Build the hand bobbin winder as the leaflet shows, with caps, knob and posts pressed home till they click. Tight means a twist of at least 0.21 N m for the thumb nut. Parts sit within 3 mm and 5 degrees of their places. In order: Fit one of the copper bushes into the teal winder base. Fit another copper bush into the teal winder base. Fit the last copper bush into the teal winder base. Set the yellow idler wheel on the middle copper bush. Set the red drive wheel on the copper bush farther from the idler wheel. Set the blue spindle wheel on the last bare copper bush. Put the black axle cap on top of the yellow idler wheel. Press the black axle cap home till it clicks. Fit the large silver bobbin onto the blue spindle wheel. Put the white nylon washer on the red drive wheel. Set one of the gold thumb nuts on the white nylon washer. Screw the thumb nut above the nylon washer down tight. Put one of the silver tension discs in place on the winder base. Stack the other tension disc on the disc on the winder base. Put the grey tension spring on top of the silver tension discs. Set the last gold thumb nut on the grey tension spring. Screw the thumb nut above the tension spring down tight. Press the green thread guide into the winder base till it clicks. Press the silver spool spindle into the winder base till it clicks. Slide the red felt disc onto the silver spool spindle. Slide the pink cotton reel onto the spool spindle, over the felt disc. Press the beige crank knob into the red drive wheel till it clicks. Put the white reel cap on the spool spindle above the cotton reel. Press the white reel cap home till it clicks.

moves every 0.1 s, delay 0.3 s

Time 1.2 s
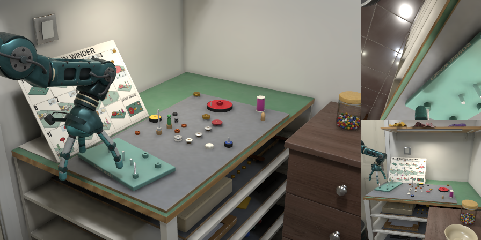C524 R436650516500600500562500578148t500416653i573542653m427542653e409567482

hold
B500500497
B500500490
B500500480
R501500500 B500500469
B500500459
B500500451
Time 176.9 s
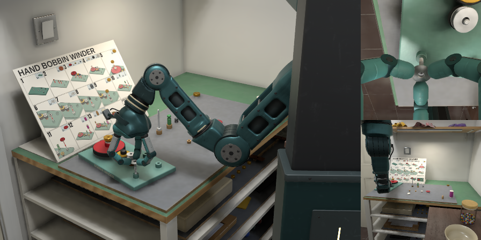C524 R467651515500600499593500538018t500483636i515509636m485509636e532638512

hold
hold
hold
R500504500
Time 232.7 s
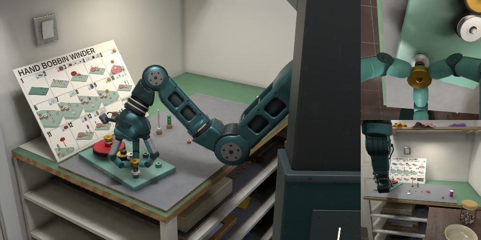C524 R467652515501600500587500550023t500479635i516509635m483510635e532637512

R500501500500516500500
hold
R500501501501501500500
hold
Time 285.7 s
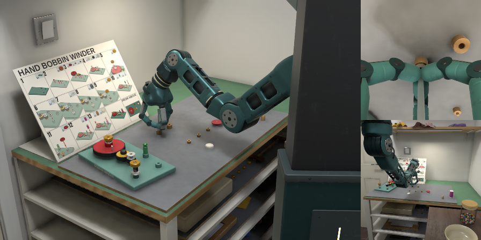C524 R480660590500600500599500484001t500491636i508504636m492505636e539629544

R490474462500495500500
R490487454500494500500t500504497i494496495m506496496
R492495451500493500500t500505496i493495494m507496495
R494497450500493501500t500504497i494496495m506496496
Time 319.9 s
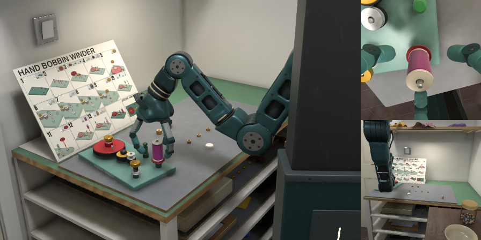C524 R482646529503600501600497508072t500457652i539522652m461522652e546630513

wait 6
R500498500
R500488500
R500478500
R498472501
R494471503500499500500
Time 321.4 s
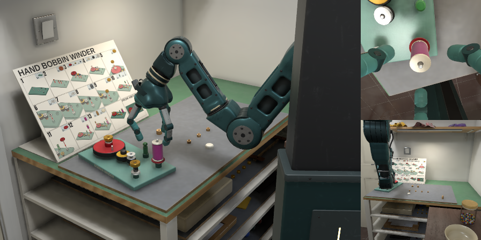C524 R479634530502600501600498509072t500456652i538522652m462522652e536624517

R458509525500493502500
R460509526500493502500
R461510527499493503500
R464512527499494503500
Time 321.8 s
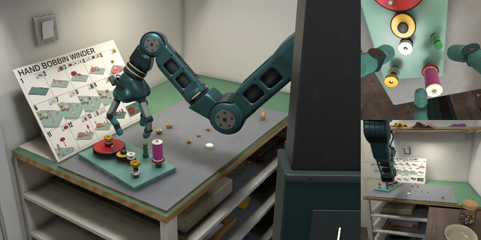C524 R462636540504600501598496520072t500456652i538522652m462522652e526615523

R473516521500496503500
R483518514500498502500
R493512507
R499504502
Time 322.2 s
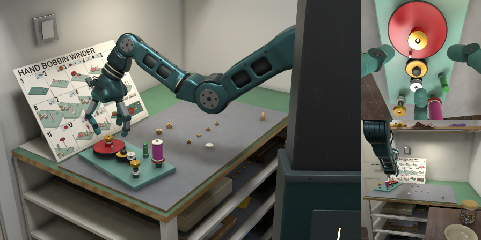C524 R446641551502600500596498529072t500456652i538522652m462522652e518604530

hold
hold
R500508501
R500514501
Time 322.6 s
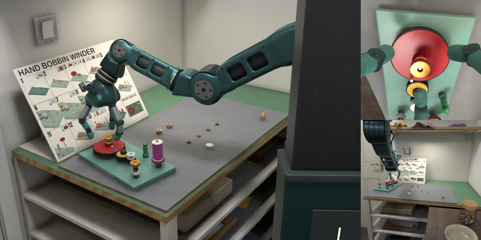C524 R443645553500600500595500530072t500456652i538522652m462522652e518602531

R500515501
R500512500
R499507498500501501500
R497503496500503501500
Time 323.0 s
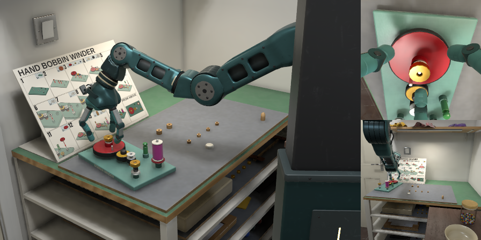C524 R443649554500600500595500530072t500456652i538522652m462522652e518603531

R494501496500505500500
R493500496500506500500
R492499496500507500500
R492500498500507500500
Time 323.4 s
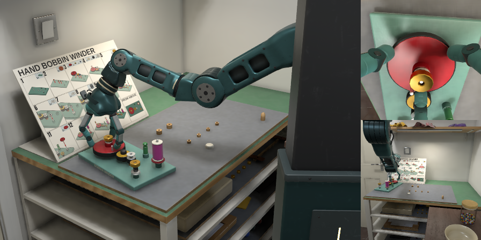C524 R442652553500600500596500527072t500456652i538522652m462522652e518604530

R492500499500506500500
R491500500501506500500
R491499502501507500500
R492500503500507500500
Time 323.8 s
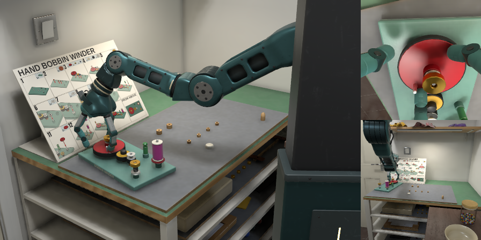C524 R439652551500600500598500517072t500456652i538522652m462522652e516602529

R492500504500506501500
R492499506500506501500
R493500507500506500500
R493500509500507500500
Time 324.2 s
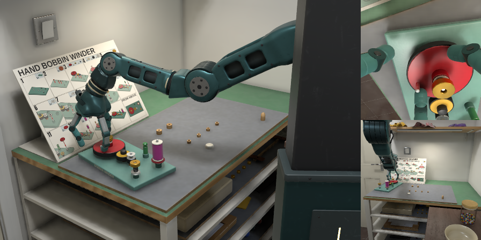C524 R435652552500600500600500508072t500456652i538522652m462522652e513598529

R495500510500507500500
R496499510500506500500
R498499511500506500500
R499500511500506500500
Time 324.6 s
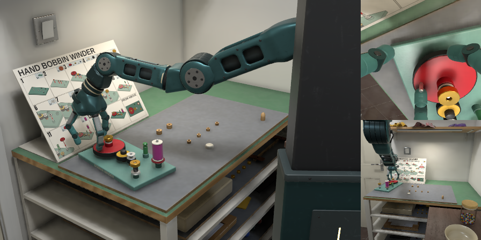C524 R432652555500600500600500498072t500456652i538522652m462522653e510591530

R500500512501506501500
R501499512501506501500
R502500510500506500500
R502500508500505500500
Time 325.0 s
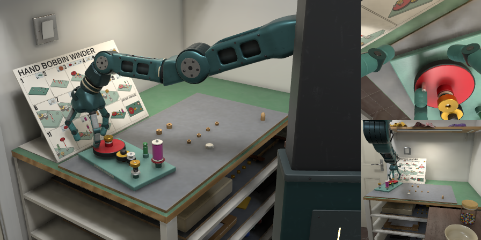C524 R431652560500600500599500489072t500456652i538522652m461522653e509587532

R503500506500504500500
R502500505500503500500
R501500503
hold
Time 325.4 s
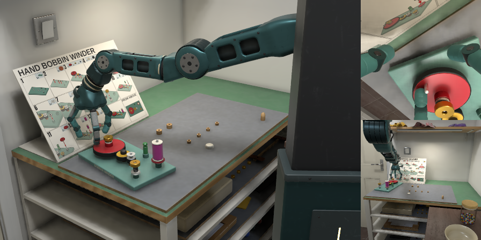C524 R431652564500600500598500481072t500456652i538522652m462522653e509586534

hold
hold
R501487500t500505493i495497492m505497492
R502476503501499499500t500510488i490494485m510494485
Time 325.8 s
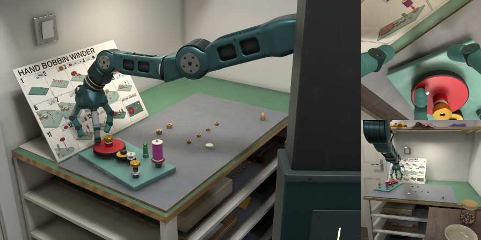C524 R432652565500600500598500478072t500456652i538522652m461522653e509586534

R508478515506495497500t500512485i490494485m510494485
R516485529512490495500t500511490i491495491m509495491
R523494538516486493500t500507495i491495497m509495497
R525499542517484491500t500504499i494496500m509495499
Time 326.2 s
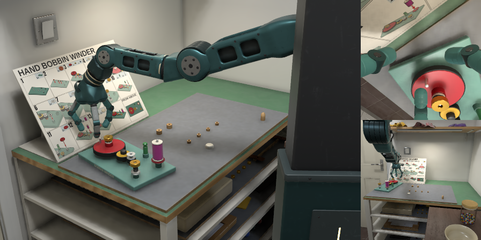C524 R432645567501600502598500480055t500463644i531518642m469518643e510587535

R528501543516483489500t500503500i495497500m505497500
R529499542516482487500t500505500i496498500m503498500
R531498540516481486500t500506500
R532497538515480484500t500503499i498499499m502499499
